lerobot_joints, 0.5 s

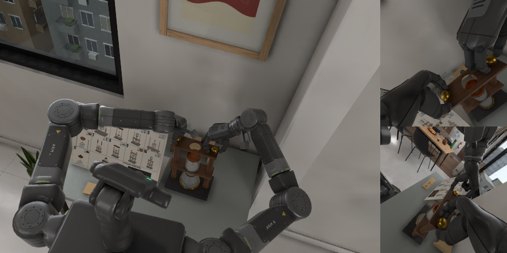R joints 75 44 -61 83 106 -84 -54, 496 -186 1043, 0 0 -100, -1 100 0, 32, tips 15 23 124, 23 70 125, 7 71 125, -10 40 66, -22 39 59. L joints 97 16 -93 95 60 -75 73, 512 -37 1044, 0 0 -100, -98 19 0, 32, tips 14 -24 124, 24 -70 126, 7 -71 125, -10 -40 66, -21 -39 59. Torso joints 339. Base. Camera -253 -151 2037, 64 6 -76, 20 -98 9
{"right_j1.pos": 75.1, "right_j2.pos": 43.5, "right_j3.pos": -61.1, "right_j4.pos": 82.5, "right_j5.pos": 106.1, "right_j6.pos": -84.3, "right_j7.pos": -54.0, "right_grip.pos": 34, "right_thumb_x.pos": 14.7, "right_thumb_y.pos": 23.2, "right_thumb_z.pos": 124.2, "right_index_x.pos": 23.3, "right_index_y.pos": 70.2, "right_index_z.pos": 125.3, "right_middle_x.pos": 6.7, "right_middle_y.pos": 70.7, "right_middle_z.pos": 125.1, "right_ring_x.pos": -9.9, "right_ring_y.pos": 40.2, "right_ring_z.pos": 66.1, "right_little_x.pos": -21.5, "right_little_y.pos": 39.0, "right_little_z.pos": 59.1, "left_j1.pos": 96.6, "left_j2.pos": 15.6, "left_j3.pos": -93.4, "left_j4.pos": 94.8, "left_j5.pos": 60.4, "left_j6.pos": -75.0, "left_j7.pos": 73.5, "left_grip.pos": 33, "left_thumb_x.pos": 14.4, "left_thumb_y.pos": -23.8, "left_thumb_z.pos": 124.3, "left_index_x.pos": 23.9, "left_index_y.pos": -70.3, "left_index_z.pos": 125.5, "left_middle_x.pos": 6.7, "left_middle_y.pos": -70.6, "left_middle_z.pos": 125.4, "left_ring_x.pos": -9.5, "left_ring_y.pos": -40.4, "left_ring_z.pos": 65.8, "left_little_x.pos": -21.2, "left_little_y.pos": -39.1, "left_little_z.pos": 59.3, "t1.pos": 338.6, "forward.pos": 0.0, "left.pos": 0.0, "turn_left.pos": 0.0}

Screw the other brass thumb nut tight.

{"right_j1.pos": 77.9, "right_j2.pos": 36.9, "right_j3.pos": -62.7, "right_j4.pos": 71.1, "right_j5.pos": 110.4, "right_j6.pos": -96.7, "right_j7.pos": -74.6, "right_grip.pos": 8, "right_thumb_x.pos": 16.6, "right_thumb_y.pos": 42.2, "right_thumb_z.pos": 120.1, "right_index_x.pos": 22.8, "right_index_y.pos": 60.7, "right_index_z.pos": 123.7, "right_middle_x.pos": 5.5, "right_middle_y.pos": 61.1, "right_middle_z.pos": 122.5, "right_ring_x.pos": -10.0, "right_ring_y.pos": 40.2, "right_ring_z.pos": 63.6, "right_little_x.pos": -20.5, "right_little_y.pos": 39.0, "right_little_z.pos": 56.1, "left_j1.pos": 96.6, "left_j2.pos": 7.1, "left_j3.pos": -93.5, "left_j4.pos": 88.5, "left_j5.pos": 59.1, "left_j6.pos": -92.6, "left_j7.pos": 97.5, "left_grip.pos": 21, "left_thumb_x.pos": 15.1, "left_thumb_y.pos": -27.2, "left_thumb_z.pos": 124.2, "left_index_x.pos": 23.4, "left_index_y.pos": -64.0, "left_index_z.pos": 125.1, "left_middle_x.pos": 6.6, "left_middle_y.pos": -64.1, "left_middle_z.pos": 125.3, "left_ring_x.pos": -10.5, "left_ring_y.pos": -40.4, "left_ring_z.pos": 65.8, "left_little_x.pos": -21.2, "left_little_y.pos": -39.1, "left_little_z.pos": 60.4, "t1.pos": 338.9, "forward.pos": 0.1, "left.pos": 0.2, "turn_left.pos": 0.0}
